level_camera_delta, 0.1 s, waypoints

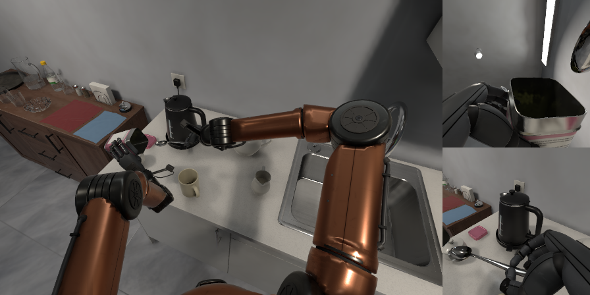R -120 527 526, -69 73 -1, 14 14 98, 1, tips 15 27 90, 16 43 92, 6 37 57, -9 35 51. L -328 540 521, -50 5 86, 40 90 18, 68, tips 14 6 104, 18 -75 106, 3 -75 106, -10 -73 102. Camera 779, 0 72 69, 100 0 0

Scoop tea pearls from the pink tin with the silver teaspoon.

R500500500500502500500t500503499i501497498m500500501r500500500 L509500500502499514485t501461500i499527496m500515498r501506500
